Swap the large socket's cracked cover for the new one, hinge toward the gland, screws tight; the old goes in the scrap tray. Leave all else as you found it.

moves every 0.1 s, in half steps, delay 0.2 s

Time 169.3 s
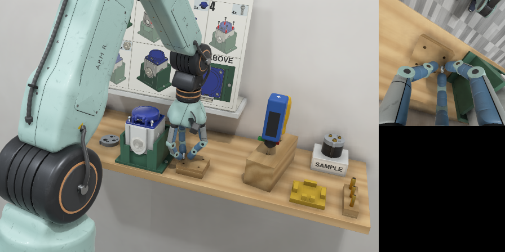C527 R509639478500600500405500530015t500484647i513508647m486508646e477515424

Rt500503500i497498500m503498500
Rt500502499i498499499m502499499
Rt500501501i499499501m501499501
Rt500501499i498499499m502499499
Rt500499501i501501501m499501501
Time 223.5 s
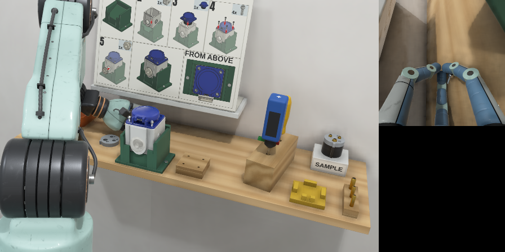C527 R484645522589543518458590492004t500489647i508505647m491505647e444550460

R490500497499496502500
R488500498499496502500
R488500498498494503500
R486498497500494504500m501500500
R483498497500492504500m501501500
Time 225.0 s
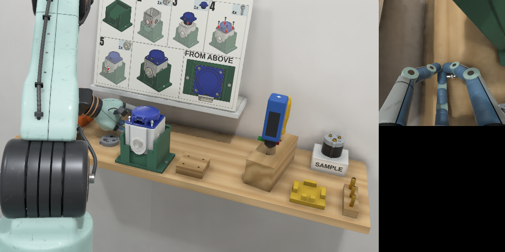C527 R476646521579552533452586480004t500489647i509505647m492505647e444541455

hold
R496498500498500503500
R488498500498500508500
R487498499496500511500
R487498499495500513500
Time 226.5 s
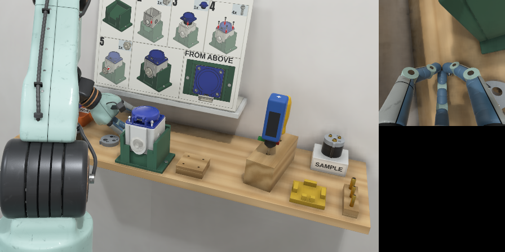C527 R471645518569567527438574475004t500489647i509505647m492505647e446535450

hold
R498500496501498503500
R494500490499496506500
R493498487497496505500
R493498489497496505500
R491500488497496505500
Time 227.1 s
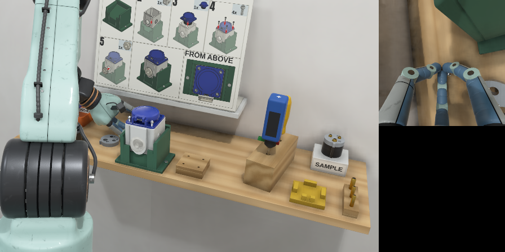C527 R471645517567568528437573474004t500489647i509505647m492505647e446534449

R491500488498496503500
R493500489498494503500
R494500490t500499500i502501500m498501500
R498500492
R503498495500502500500t500497500i503502500m496502500
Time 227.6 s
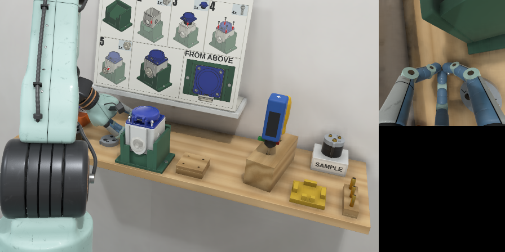C527 R469645514564571529435570470004t500489647i509505647m492505647e447531447

R506498494500504500500t500497500m497501500
R506498494500506500500t500496500i503502500m497501500
R506498494500506500500m498501500
R505498496500504500500i502501500m498501500
R505500496
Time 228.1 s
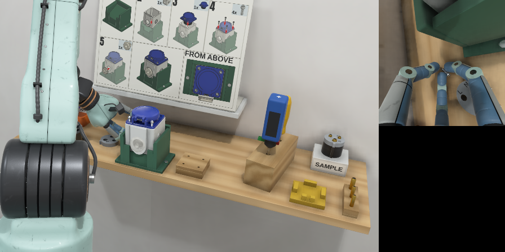C527 R469645512564572528434570471011t500486647i512507647m488507646e447530446

R505500496500502500500
hold
hold
hold
hold
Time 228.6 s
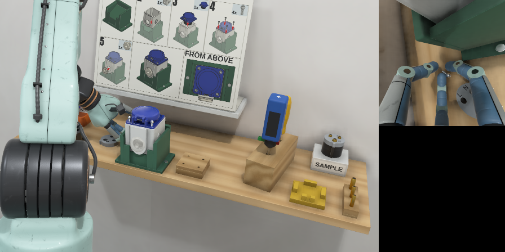C527 R470645511564572526434570473015t500484647i514508647m486508646e448530446

hold
R500490500
R497480501499500502500t500498500i501501500m499501500
R491472500498500508500
R485466498495500513500t500496500i504502500m496502500
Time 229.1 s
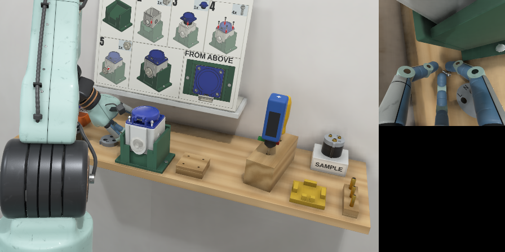C527 R470644511564572526434570473015t500484647i514508647m486508646e448530445

R481458496492502523500
R477456496491506527500t500497500i504502500m496502500
R480468495497518521500t500498500m498501500
R484484496504528514500t500498500i502501500m498501500
R488494498506534510500t500498500
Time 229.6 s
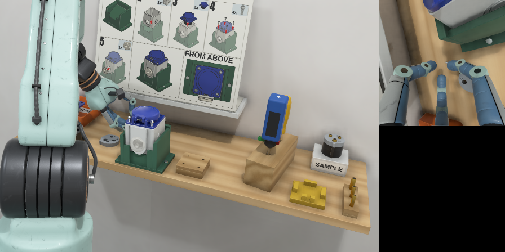C527 R466634510553582522423557471024t500480647i517510647m483510646e451522437

R490498497507536508500t500498500i502501500m498501500
R491500495507536508500t500498500
R491498495508536509500t500498500i502501500m498501500
R493498496509536508500t500498500
R493498496508536507500t500498500i502501500m498501500
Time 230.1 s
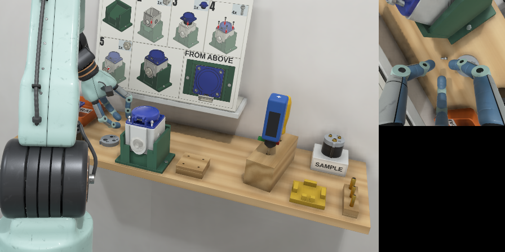C527 R462632508549587511413549499029t500477647i520511647m480511646e451523438

R491500495507536508500
R490500497508536509500t500498500i502501500m498502500
R493498496507536508500
R493498496507536508500t500498500i502501500m498501500
R491500495508536509500t500498500
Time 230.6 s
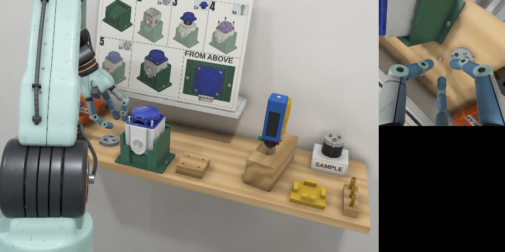C527 R460632507544590502415541532034t500475647i522512647m478512646e451524439

R491498495509536508500t500498500i502501500m498501500
R491498495508534507500t500498500
R491498495507536508500t500498500i502502500m498501500
R493498496508536509500i502501500
R493498496508536509500t500498500i502501500m498501500
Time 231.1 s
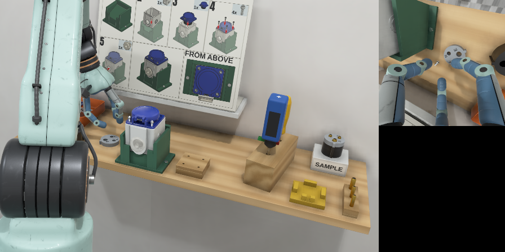C527 R457632505536593495428531562040t500472647i524514647m476514647e452524439

R491500495507536508500
R491500495507536508500t500498500i502501500m498501500
R491498495508536509500t500498500
R492498493508536509500t500498500i502501500m498501500
R494498494508534507500t500498500
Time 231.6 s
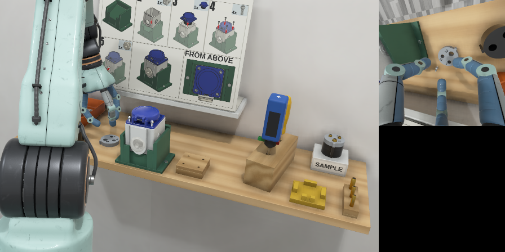C527 R455631504526596491451521585045t500469647i527515647m473515647e453523439

R493498496508536507500t500498500i502501500m498501500
R491498495508536509500m498501500
R492500493508536509500t500498500i502502500m498501500
R492500493508536509500m498501500
R491498495507534508500t500498500i502501500m498501500
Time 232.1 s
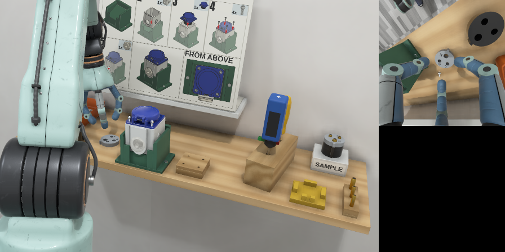C527 R452631503516598492481511598051t500466647i529517647m471517647e455521437

R491498495507536508500t500498500
R492500493508536509500t500498500i502501500m498501500
R494498494509536508500t500498500
R494498494508532507500
R494500494506524506500m499501500
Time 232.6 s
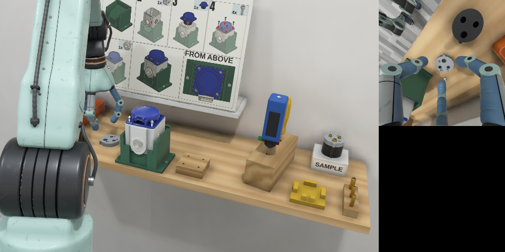C527 R450631501505600496514503599056t500464647i531518647m469518647e457519433

R495500497504516505500
R498498499501508503500
hold
hold
hold
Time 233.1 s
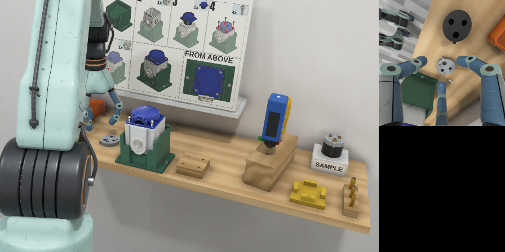C527 R448631500500600500534500594059t500462647i532519647m467519647e458517431

Rt500497501i503501501m498501501
Rt500487503i512507503m489506503
Rt500472504i525514503m475514503
Rt500466501i530518500m468519500
Rt500471498i528516497m472516497
Rt500482496m483510496
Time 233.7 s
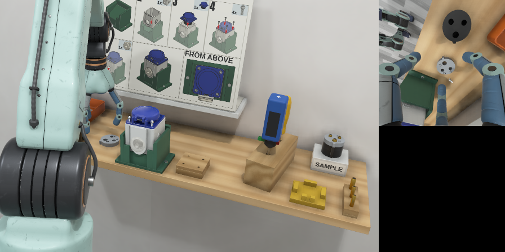C527 R449631500500600500534500594096t500443651i548528651m452528650e458517431

Rt500489496i509505497
Rt500494498
Rt500497499
Rt500501500
Rt500514500i490494500m510494500
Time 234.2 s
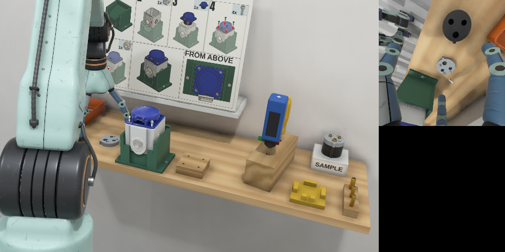C527 R449631500500600500534500594142t500417646i571541647m430541647e458517431

hold
Rt500512500i490494500m509494500
Rt500507500i491495499m509495499
Rt500506500i490495500m509495500
Rt500505500i490495500m510495500
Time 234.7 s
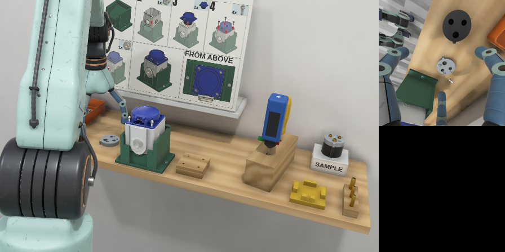C527 R449631500500600500534500594122t500431647i560534647m440534647e458517431

Rt500505500i490494500m510494500
Rt500506500i490494500m510494500
Rt500508500i490494500m510494500
Rt500509500i490494498m510494498
Rt500509500i490494494m510494494
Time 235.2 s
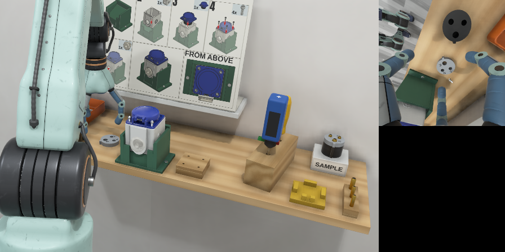C527 R449631500500600500534500594093t500440647i545526647m455526647e458517431

Rt500508500i490494490m510494490
Rt500508500i489494488m511494488
Rt500511494i490494491m510494491
Rt500512491i490495495m510495495
Rt500512488i491495498m509495498
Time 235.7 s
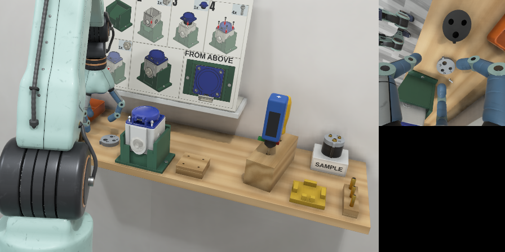C527 R449631500500600500534500594059t500453647i529517636m471517636e458517431

Rt500512491i490494500m510494500
Rt500509494i496497500m504497500
Rt500507498i496497500m504497500
Rt500505499i497498499m503498499
Rt500505500i497499500m503499500
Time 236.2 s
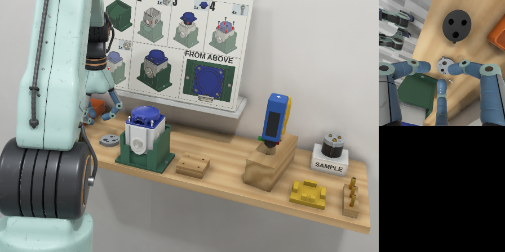C527 R449631500500600500534500594029t500472633i517510633m482510633e458517431

Rt500506500
Rt500506500
Rt500505500
Rt500501499i498499499m502499499
Rt500503498i495497497m505497497
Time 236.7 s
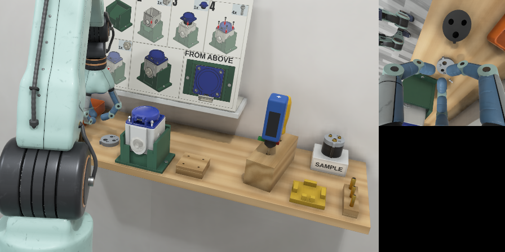C527 R449631500500600500534500594020t500480633i514509633m485509633e458517431

Rt500502500i501500500m499500500
Rm498501501
hold
hold
R513504505
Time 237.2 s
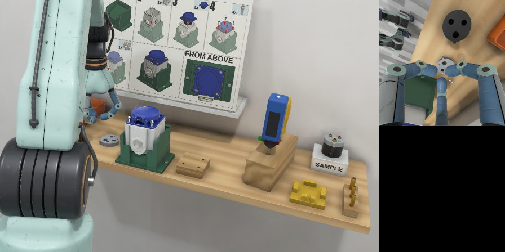C527 R449631500500600500534500594017t500483632i514508632m486508632e458517431

R527506513
R547510522
R563514526
R565518527
R555518524
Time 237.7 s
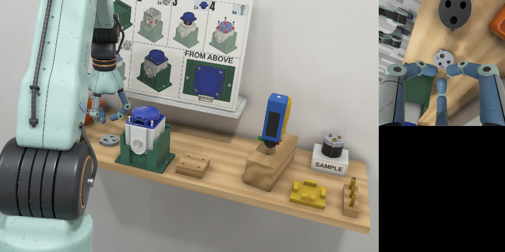C527 R456632504500600500534500594018t500483633i515509633m485509633e460519433

R537520516
R523520508
R516520504
R511518504
hold
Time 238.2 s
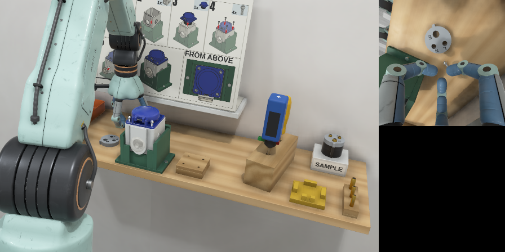C527 R467637508500600500534501594018t500483633i515509633m485509633e464523439

R502504501
hold
hold
R500508500
R500518500
R500524500
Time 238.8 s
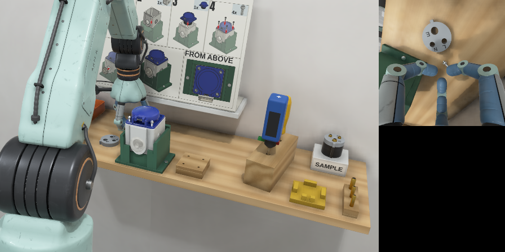C527 R468639509500600500534500594018t500483633i515509633m485509633e465524440

R500524500
R500524500
R499522502
R501514503
hold
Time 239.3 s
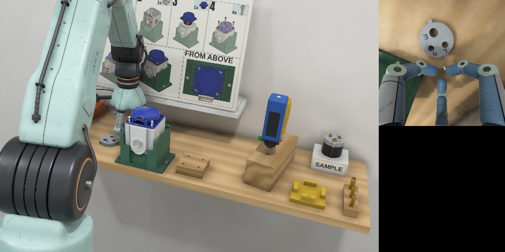C527 R468646509500600500534500594018t500483633i515509633m485509633e465527442

hold
hold
R499506502
R498512503
R501514503
R501512503
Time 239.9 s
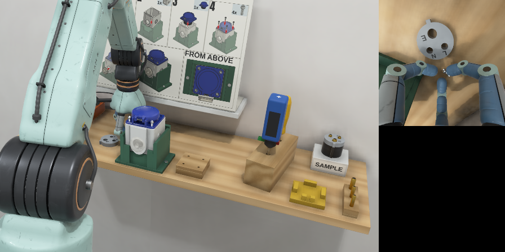C527 R468647509500600501533499594018t500483633i515509633m485509633e465528443

R501508503
R501506503
hold
R500500500
hold
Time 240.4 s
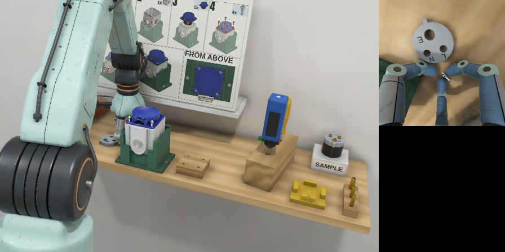C527 R468650509500600500534499594018t500483633i515508632m485508633e465529445

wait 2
R499500497t500505500i496498500m504497500
hold
Rt500505500i496498500m504497500
Rt500504500i496497500m504498500
Rt500501499i498499498m502499498
hold
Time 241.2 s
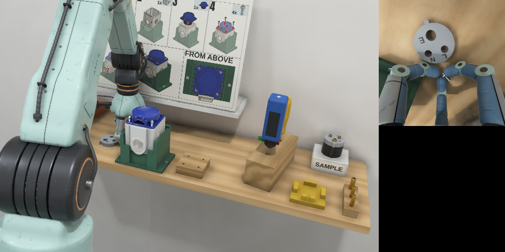C527 R468650509500600500534500594009t500488633i512507633m489506633e465529445

Rt500501499i497499498m503499498
hold
Ri498499500
hold
hold
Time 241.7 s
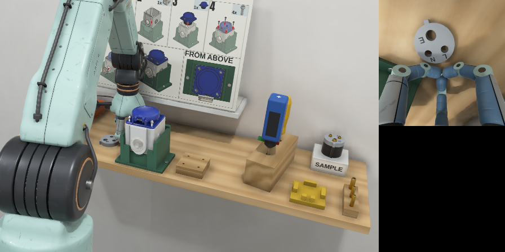C527 R468650509500600500534500594004t500490632i509505631m491505631e465529445

hold
Rm501500500
Ri499500500m500499500
Rt500498500i502501500m498501500
Rt500495500i504502500m496502500
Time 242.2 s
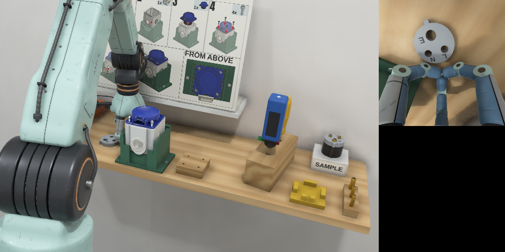C527 R468650509500600500534500594004t500490632i509505632m491505632e465529445

Rt500495500i505503500m496503500
Rt500495500i503502500
Ri502501501m498502501
Rt500498501i501501501
Rm499501501
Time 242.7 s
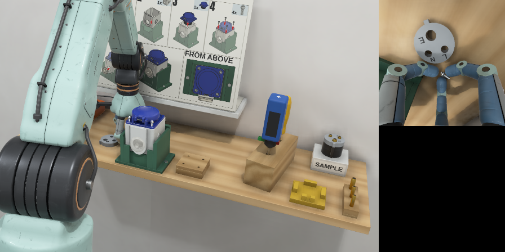C527 R468650509500600500534500594015t500485632i514508632m487507632e465529445

hold
hold
R499498497
R497496494
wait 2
R500502500
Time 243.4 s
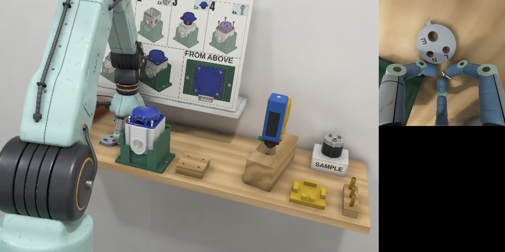C527 R468649508500600500534500594017t500483633i514508633m486508633e465528444

hold
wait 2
R501502498
R501504498
R501504498
hold
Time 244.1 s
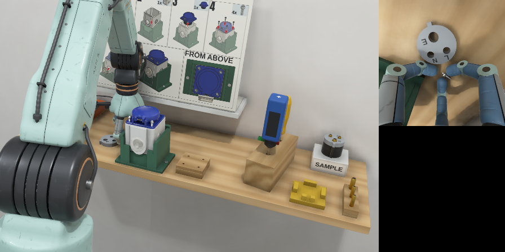C527 R468650508500600500534500594017t500483633i514508633m486508633e465528444

Rm499500500
hold
hold
Ri501500500
R500504500
hold
Rm499501501
Ri501500501
hold
Rt500499500
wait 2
R500500500
R498498499t500500501
Ri501500501
hold
Ri499500500
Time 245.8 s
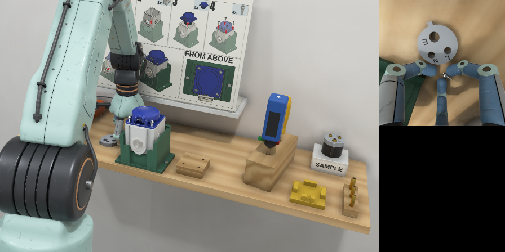C527 R468650508500600500534500594019t500483633i515508633m485509633e465528444

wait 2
Rt500506500i495497500m505497500
hold
Ri495497500
Rt500501499i499499499m501499499
Rt500501498i498499498m502499498
hold
Rt500502499i497499498m503498498
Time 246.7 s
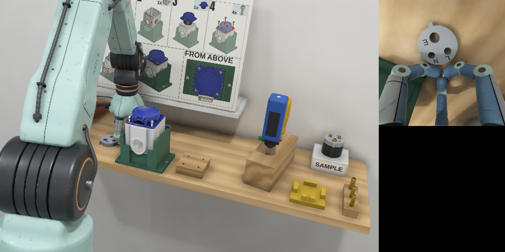C527 R468650508500600500534500594008t500488633i511506633m489506633e465528444

Ri497499499m503499499
hold
hold
hold
R500498500
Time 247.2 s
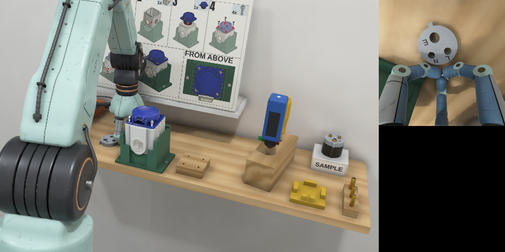C527 R468650508500600500534500594005t500490631i509505632m490505632e465528444

R500496500
R500496500
R500494500
hold
hold
